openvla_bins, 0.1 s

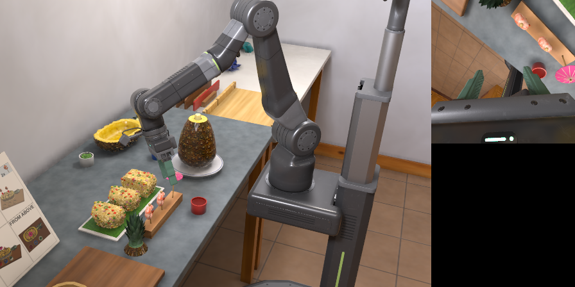R -131 95 1438, 26 92 28, -35 -19 92, 70. Base. Camera 1807, 4 -88 -47

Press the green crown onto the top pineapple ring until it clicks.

113 140 118 135 111 134 161 128 128 128
